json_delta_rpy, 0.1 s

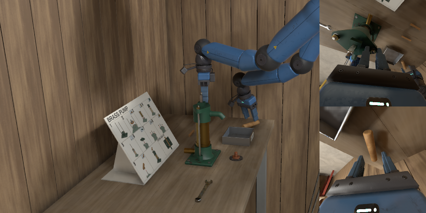R 462 -417 847, -20 -28 -94, 82 -57 0, 52. L 602 -46 1038, 0 0 -100, 22 -97 0, 21. Base. Camera 141 1584 1497, 37 -89 -27, -93 -37 -6

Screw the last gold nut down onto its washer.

{"left": {"rotation": {"roll": 0.0, "pitch": 0.0, "yaw": 12.4}}}
